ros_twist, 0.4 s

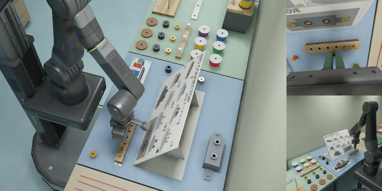R 369 -171 73, 0 0 -100, -1 -100 0, 6. Base. Camera 604 -683 1188, -17 53 -83, 95 30 0

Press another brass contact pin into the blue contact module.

twist: {linear: {x: -0.049, y: 0.213, z: 0.049}, angular: {x: 0.00, y: 0.00, z: 0.00}}
gripper: {position: 0.000}
cmd_vel: {linear: {x: 0.000, y: 0.000}, angular: {z: 0.000}}
